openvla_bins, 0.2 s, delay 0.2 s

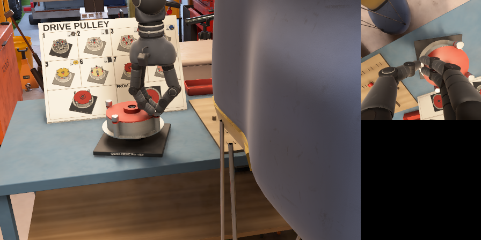R -62 -36 1074, 3 91 42, -95 -10 28, 0, tips 0 -11 176, 15 7 177, -15 11 178. Camera 534, -2 -91 -42

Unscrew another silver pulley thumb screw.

129 129 128 127 64 99 0 128 129 127 128 127 127 128 127 127
